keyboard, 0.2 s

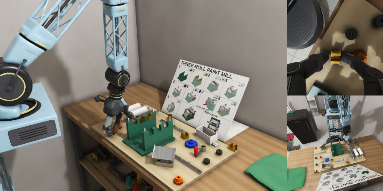R -184 680 1160, -18 98 9, 40 -1 92, 26, tips 0 -26 176, 30 125 157, 0 23 178, -30 124 157. Base. Camera 720, -2 41 91, 100 6 0

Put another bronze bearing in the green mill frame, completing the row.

> x7 thumb 0 5 0 middle 0 -5 0
